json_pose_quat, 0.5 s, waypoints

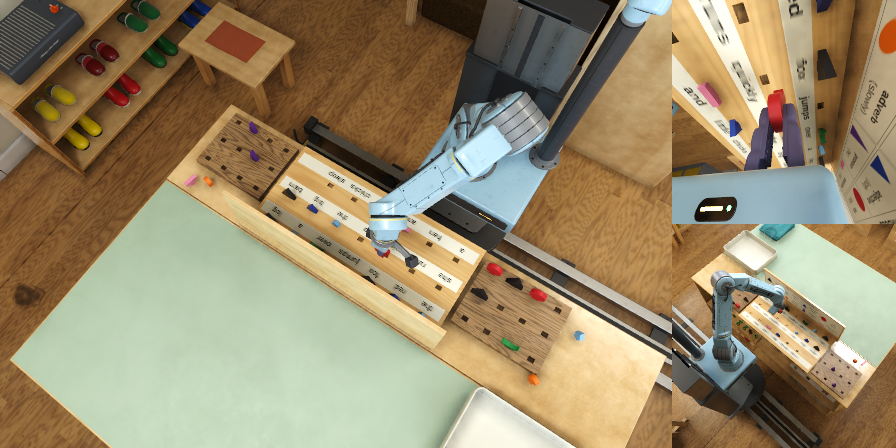R 489 -37 96, 10 0 -100, 100 1 10, 11. Base. Camera 863 173 1342, -27 -26 -93, -57 82 -6
{"arm": {"position": [0.489, -0.037, 0.096], "rotation": [0.033, 0.703, 0.710, 0.035], "gripper": 0.011}, "base": [0.000, 0.000, 0.000]}

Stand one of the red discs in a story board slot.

{"arm": {"position": [0.548, -0.117, 0.069], "rotation": [0.041, 0.702, 0.710, 0.045], "gripper": 0.000}}
